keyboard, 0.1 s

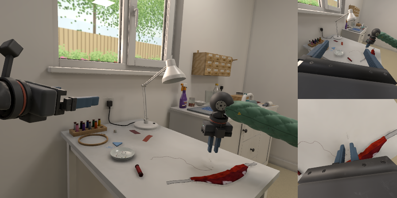R 290 317 735, -1 99 14, 100 0 3, 16. L -175 69 430, 40 7 91, 91 9 -40, 110. Camera 380, 1 16 99, 100 -6 0

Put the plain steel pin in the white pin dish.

R> f9 w3 k1
